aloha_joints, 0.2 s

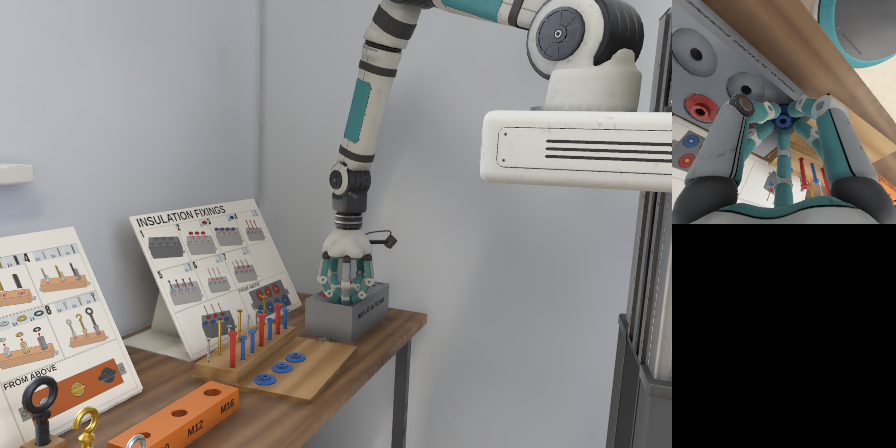R joints 32 60 102 1 18 -104, 476 -257 92, 0 0 -100, 31 95 0, 26, tips 0 -21 145, 21 -7 146, 12 17 145, -13 17 145, -21 -7 146. Torso joints 864. Base. Camera 99 858 432, 34 -93 -15, -94 -35 3
[0.556, 1.041, 1.783, 0.015, 0.317, -1.821, 0.16, 0.000, -0.021, 0.145, 0.021, -0.007, 0.146, 0.012, 0.017, 0.145, -0.013, 0.017, 0.145, -0.021, -0.007, 0.146, 0.864, 0.000, 0.000, 0.000]

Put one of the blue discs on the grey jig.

[0.557, 1.042, 1.783, 0.015, 0.315, -1.821, 0.24, 0.000, -0.026, 0.146, 0.026, -0.008, 0.147, 0.016, 0.021, 0.146, -0.016, 0.022, 0.146, -0.026, -0.009, 0.147, 0.864, 0.000, 0.000, 0.001]
